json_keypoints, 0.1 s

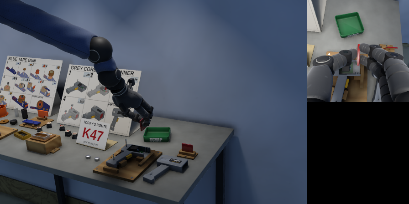R 587 -740 971, 38 -43 -82, -62 -78 12, 0, tips 0 -11 176, 15 12 177, -15 11 178. Camera -709 -584 1520, 93 -14 -34, -17 -98 -5
{"arm": {"points": [541.3, -688.3, 1069.2, 593.4, -732.1, 969.9, 581.0, -747.7, 972.3], "thumb": [0.0, -11.4, 176.0], "index": [15.2, 11.5, 177.4], "middle": [-15.2, 10.9, 177.8]}}

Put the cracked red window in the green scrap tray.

{"arm": {"points": [597.3, -687.6, 1063.0, 645.3, -743.2, 967.5, 632.5, -757.9, 971.8], "thumb": [0.0, -0.8, 171.1], "index": [15.2, 4.2, 174.3], "middle": [-15.2, 3.1, 174.8]}}
